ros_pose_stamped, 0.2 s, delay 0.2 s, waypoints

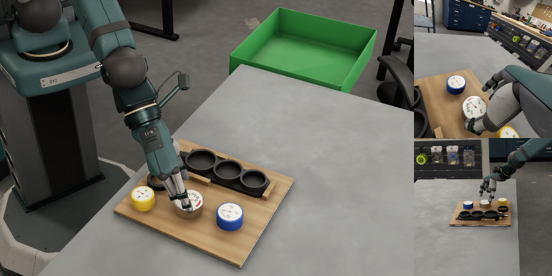R 698 -3 62, 19 33 -92, 87 -50 0, 44, tips 15 7 124, 15 87 125, 6 44 75. Camera 1266 -374 726, -63 46 -63, 59 81 0
pose: {position: {x: 0.6977, y: -0.0031, z: 0.0621}, orientation: {x: -0.849, y: -0.491, z: -0.169, w: 0.097}}
gripper: {position: 0.0439}
thumb: {thumb_x: 0.0149, thumb_y: 0.0065, thumb_z: 0.1241}
index: {index_x: 0.0151, index_y: 0.0871, index_z: 0.1254}
middle: {middle_x: 0.0062, middle_y: 0.0437, middle_z: 0.0745}

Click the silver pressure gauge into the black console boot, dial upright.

pose: {position: {x: 0.6982, y: -0.0032, z: 0.0398}, orientation: {x: -0.849, y: -0.491, z: -0.169, w: 0.097}}
thumb: {thumb_x: 0.0148, thumb_y: 0.0064, thumb_z: 0.1240}
index: {index_x: 0.0152, index_y: 0.0865, index_z: 0.1249}
middle: {middle_x: 0.0062, middle_y: 0.0437, middle_z: 0.0737}
